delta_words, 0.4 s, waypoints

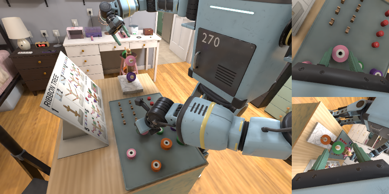R -129 269 909, 55 68 -49, 74 -67 -9, 72. L 9 484 389, -25 88 40, 84 0 54, 45. Base. Camera 530, 2 62 78, 100 -4 0

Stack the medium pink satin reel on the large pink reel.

R right 0 L left 21 up 67 away 117 tipaway 24 ccw 1 tipleft 8 close 10 B500500500
